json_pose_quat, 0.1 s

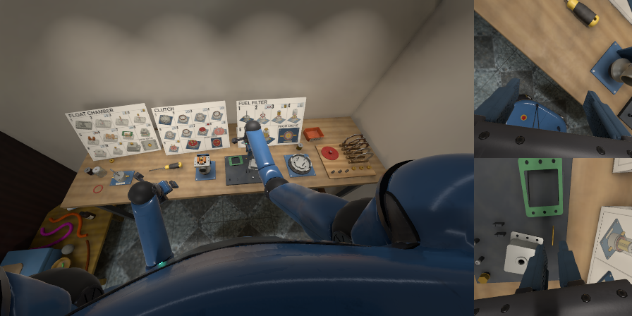R 612 -197 87, 7 -1 -100, 99 8 7, 19. L 418 250 174, 37 4 -93, 40 -91 13, 94. Base. Camera 98 -15 864, 53 -11 -84, -21 -98 0
{"right": {"position": [0.612, -0.197, 0.087], "rotation": [0.030, 0.677, 0.735, 0.022], "gripper": 0.019}, "left": {"position": [0.418, 0.250, 0.174], "rotation": [0.023, 0.958, 0.215, 0.189], "gripper": 0.094}, "base": [0.000, 0.000, 0.000]}

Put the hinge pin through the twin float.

{"right": {"position": [0.613, -0.222, 0.062], "rotation": [0.007, 0.738, 0.674, 0.000]}, "base": [0.000, 0.000, -0.001]}
